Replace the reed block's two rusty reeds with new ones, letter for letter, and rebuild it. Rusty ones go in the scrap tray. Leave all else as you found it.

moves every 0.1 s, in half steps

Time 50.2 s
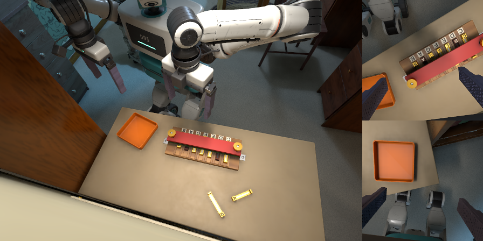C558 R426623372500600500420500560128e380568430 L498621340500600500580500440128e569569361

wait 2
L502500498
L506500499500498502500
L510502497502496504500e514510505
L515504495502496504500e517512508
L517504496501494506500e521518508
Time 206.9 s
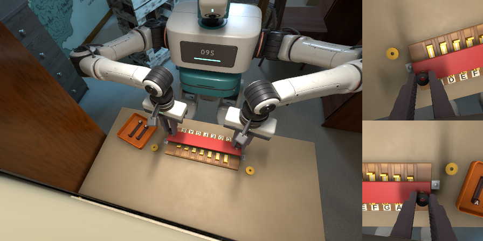C558 R480651333500600500408500540022e417597372 L540652317500600501408500539021e613584335

hold
hold
hold
R498502498 L500502500
R498506498 L500504500
R500510500 L500510500
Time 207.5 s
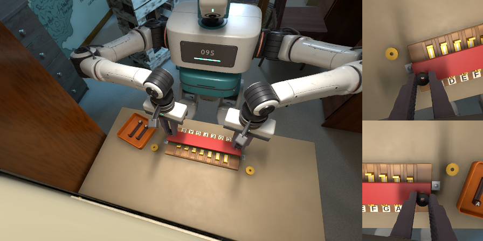C558 R480653333500600500408500540022e417598372 L540653317500600500408500539021e613584335

R500514500 L500514500
R500526500 L500524500
R500532500 L500532498
R500522500 L500524500
hold
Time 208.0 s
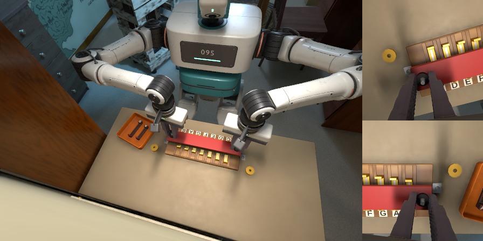C558 R480659333500600500408500540022e416601372 L540659317500600500408500539021e613587333

hold
hold
R500500500500500500523 L500502500500502500523
hold
L500502500500500500500
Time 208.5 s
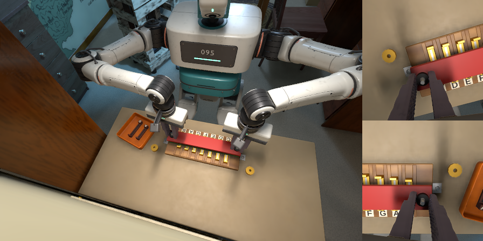C558 R480659333500600500408500540034e416601372 L540659317500600500408500540021e613587334

hold
hold
hold
L500498500
R500492500e500490502 L500490500
R500484500e502484502 L500482500
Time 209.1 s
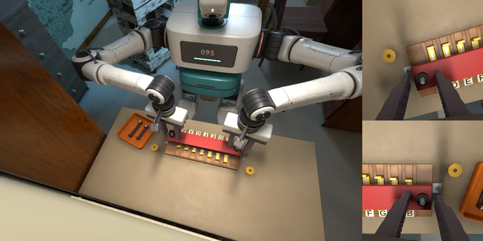C558 R480658333500600500408500540045e416600372 L540658317500600500408500540044e613587334

R500472500 L500472500
R494464499500496500500 L503462493500498500500
R462466490500484500500 L520460471500484500500
R430480478500470500500 L540472447500470500500
R419516476502464500500 L549510436500464500500
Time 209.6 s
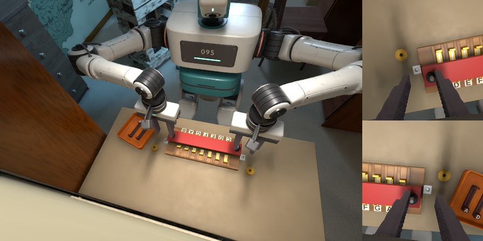C558 R472651331500600500404500528045e413598375 L544650311500600500404500529044e615585336

R426548479502462500500 L545550438500462498500e518520501
R449568486500462500500 L532574457500462498500e512520498
R471572492498464500500 L518576475498462500500e507524495
R488558498498464502500 L508562489498464500500
R496540499500466502500 L504544497500466500500
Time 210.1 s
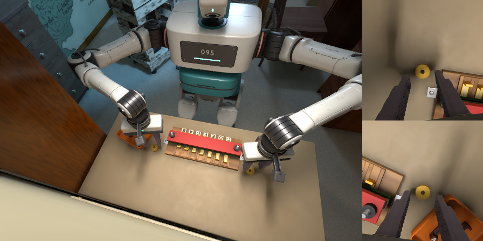C558 R460666327500600500400500493045e407607380 L552666301500600500400500493044e618591335

R500520498500478500500 L500520500500480500500
R500506500 L500506500500494500500
hold
hold
R500508500 L500508500
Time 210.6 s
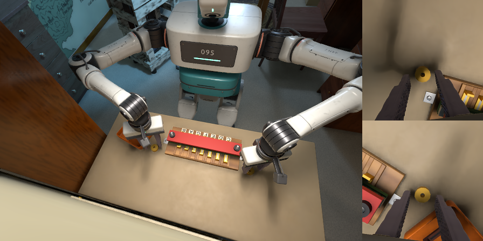C558 R460669327500600500401500484045e406609380 L552669301500600500401500484044e618592334

R500516500 L500516500
R500526500 L500526500
R500532500 L500532500
R500528500 L500528500
R500518500 L500518500
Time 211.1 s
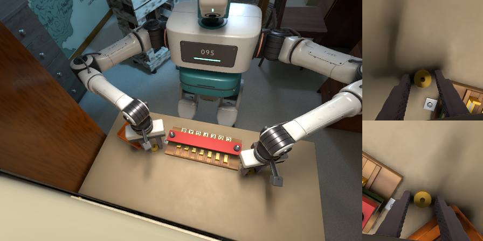C558 R460676327500600500401500484045e406612380 L552676300500600500401500484044e618594333

hold
R500502500
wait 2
R500500500500500500460 L500500500500500500460
R500500500500500500460 L500500500500500500460
R500500500500500500460 L500500500500500500460
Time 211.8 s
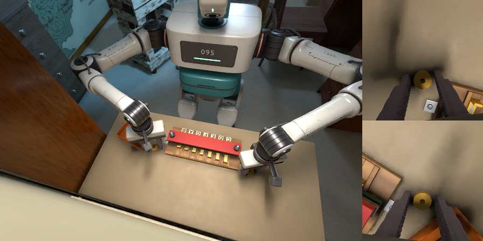C558 R460677327500600500401500484036e406612380 L552677301500600500401500484032e618595333

R500500500500500500464 L500500500500500500468
hold
hold
R500494500 L500494500
R500482500 L500482500
R502462500498492500500 L498464502498490500500
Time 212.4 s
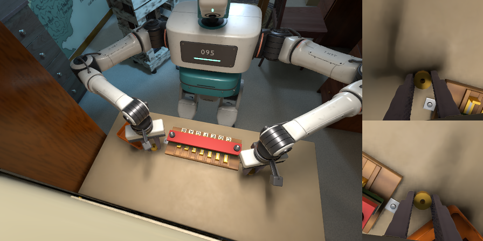C558 R460674327500600500401500483030e406611380 L552674301500600500401500483030e618594334

R504440501498480500500 L497442505500476500500
R511420504500472500500e509458495 L491426509500466500500
R521410507502470502500 L485418521500462498500
R536412509500470502500 L479422532500462498500
R551426514500470500500 L472432541502464500500e483456511
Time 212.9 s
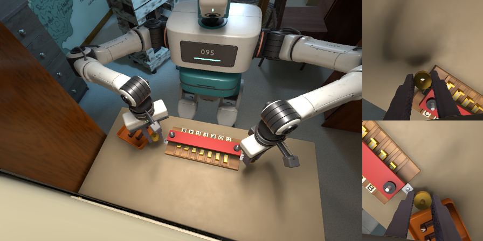C558 R466652329500600500409499458030e410601378 L548654306500600499412500452030e617585336

R559450517500470500500 L467450546502464500500
R561476517500472500500 L465470546500464500500
R553500514502472500500 L470490539500462500500
R538518510502470498500 L476508530500462502500
R523524507500476498500 L487518518500472502500
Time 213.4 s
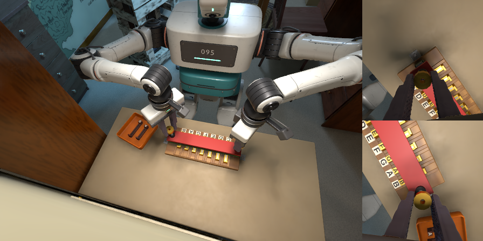C558 R480650333500600500425500434030e417598371 L540650316500600500434500425030e612578337

R509522503 L495520507
R502514500 L498516502502496500500
R500508500
hold
hold
hold
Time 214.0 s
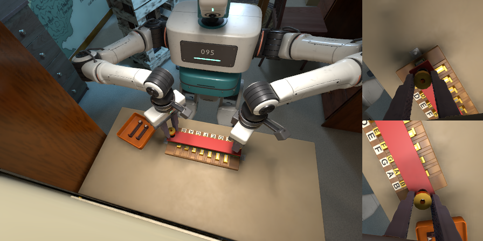C558 R480652333500600500426500433030e417600371 L540652317500600500437500423030e612579337

R498500500 L502502498
R498502500 L502504498
R500506500 L500506500
R500510500 L500510500
R500512500 L500512500
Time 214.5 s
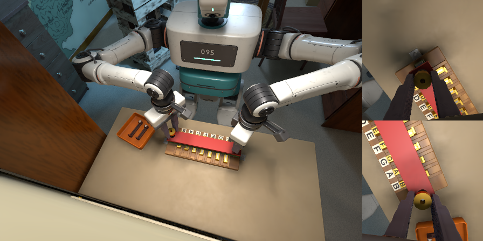C558 R480654333500600500426500433030e417601371 L540654317500600500437500423030e612579336

R500512500 L500512500
R500508500
hold
hold
R500502500500546500500 L500504500500542500500
R500502500500592500500e499486504 L500504500500584500500
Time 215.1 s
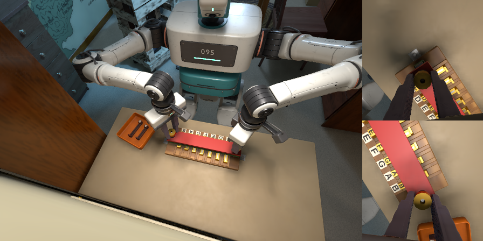C558 R480655333500600500417500444030e417602371 L540655317500600500428500431030e612581336

R500502500500608500500 L500504500500598500500
R500502500500608500500 L500504500500600500500e503514495
R500502500500608500500 L500504500500600500500
R500502500500610500500e501484504 L500504500500600500500
R500502500500610500500 L500502500500600500500
